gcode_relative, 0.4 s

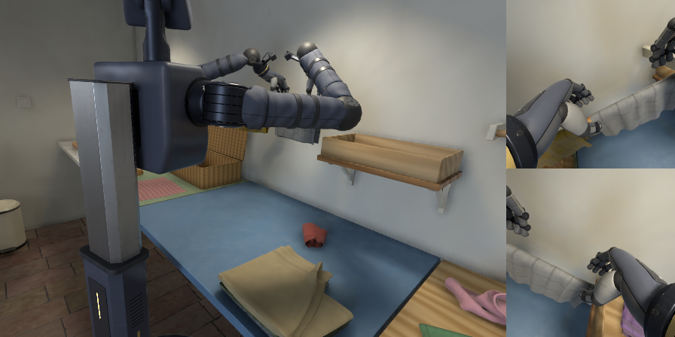R 630 -239 524, 25 14 -96, 94 -27 21, 45, tips 15 17 124, 21 77 125, 4 77 125, -13 78 121, -27 80 109. L 678 -67 526, 14 -26 -96, -94 27 -21, 46, tips 15 -16 124, 21 -78 126, 4 -77 125, -13 -77 121, -28 -80 109. Base. Camera -486 -649 556, 82 50 -27, 53 -84 5

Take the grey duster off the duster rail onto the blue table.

T1 G91 G1 X0.2 Y-2.1 Z-4.8 A0.4 B0.6 C-0.5 S45.4
T2 G91 G1 X0.2 Y-2.9 Z-4.6 A0.2 B0.3 C0.0 S46.2
